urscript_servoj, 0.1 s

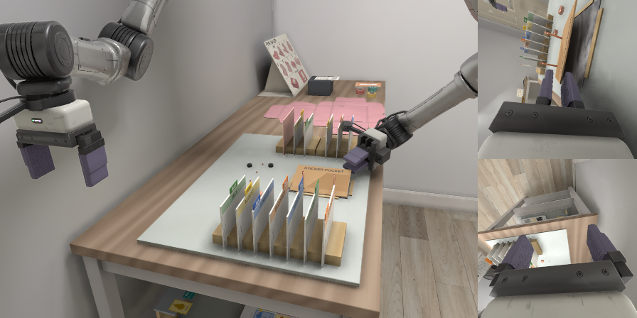R joints 35 15 -25 76 26 -103 20, 580 -222 1005, 0 0 -100, 0 -100 0, 94. L joints -5 40 -100 84 -107 -69 53, 62 158 826, 79 -56 -25, -31 -2 -95, 18. Torso joints 642. Base. Camera 949 199 1224, -85 -34 -40, -34 94 -6
servoj([0.6031, 0.2618, -0.4338, 1.3222, 0.4580, -1.7890, 0.3444]) # right
rq_move(0) # right
servoj([-0.0924, 0.7022, -1.7508, 1.4608, -1.8693, -1.2028, 0.9290]) # left
rq_move(207) # left
set_torso([0.642])
set_base([0.000, 0.000, 0.0000])

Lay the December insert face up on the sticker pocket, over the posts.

servoj([0.6042, 0.2616, -0.4340, 1.3210, 0.4576, -1.7884, 0.3441]) # right
servoj([-0.1181, 0.7362, -1.7313, 1.5346, -1.8200, -1.2239, 0.9734]) # left
